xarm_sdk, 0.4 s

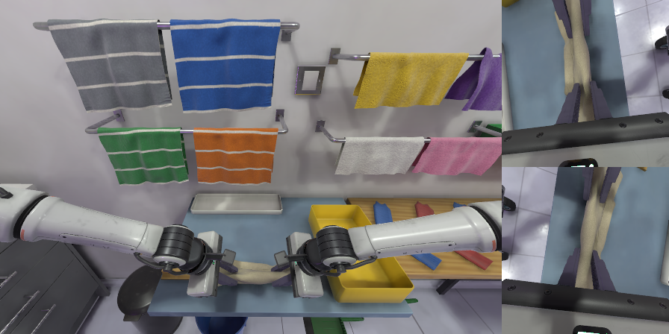R 447 -74 27, 26 33 -91, 96 1 28, 23. L 447 52 32, 26 -35 -90, -96 0 -28, 21. Base. Head 0 32. Camera 159 0 575, 85 0 -53, 0 -100 0
right.set_servo_cartesian([447.1, -74.5, 27.4, 162.8, -18.3, 95.9])
right.set_gripper_position(154)
left.set_servo_cartesian([447.4, 52.1, 31.7, -162.7, -19.7, -96.0])
left.set_gripper_position(141)
base.move(0.0, 0.0, 0.0)
head.move(-0.1, 31.9)

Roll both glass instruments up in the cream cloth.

right.set_servo_cartesian([446.2, -74.6, 25.5, 155.6, -17.6, 98.6])
right.set_gripper_position(139)
left.set_servo_cartesian([447.3, 51.7, 26.7, -155.5, -18.9, -98.0])
left.set_gripper_position(124)
base.move(0.1, 0.0, 0.0)
